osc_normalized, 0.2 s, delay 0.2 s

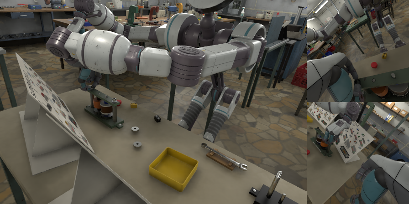R 574 -531 203, 0 0 -100, 94 35 0, 51, tips 21 22 153, 30 93 155, 6 94 154. L 691 -231 110, 0 -2 -100, 94 35 -1, 6, tips 24 -39 133, 27 -76 135, 9 -54 92. Base. Camera 1152 532 514, -67 -57 -47, -67 74 7

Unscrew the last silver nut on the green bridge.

[0.000, 0.000, 0.000, 0.000, 0.000, 0.000, 0.15, 0.000, 0.000, 0.000, 0.000, 0.000, 0.000, 0.000, 0.000, 0.000, -0.003, -0.002, 0.003, -0.005, 0.010, -0.094, 0.91, 0.000, 0.000, 0.000, 0.000, 0.000, 0.000, 0.000, 0.000, 0.000, 0.000, 0.000, 0.000]
